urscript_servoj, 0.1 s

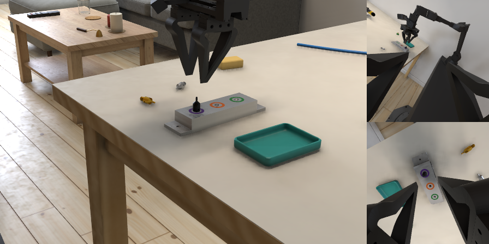R joints 38 38 63 1 80 39, 468 -148 75, -3 -1 -100, 2 100 -1, 36. L joints 48 -23 152 142 38 46, 241 154 226, 33 -94 -12, -89 -35 29, 66. Camera 132 -674 275, 47 79 -40, 86 -51 0
servoj([0.6646, 0.6667, 1.1076, 0.0102, 1.3968, 0.6788]) # right
rq_move(116) # right
servoj([0.8353, -0.4066, 2.6585, 2.4758, 0.6628, 0.7970]) # left
rq_move(0) # left

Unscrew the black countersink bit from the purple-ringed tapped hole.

servoj([0.6607, 0.6580, 1.2032, 0.0057, 1.2956, 0.6792]) # right
rq_move(162) # right
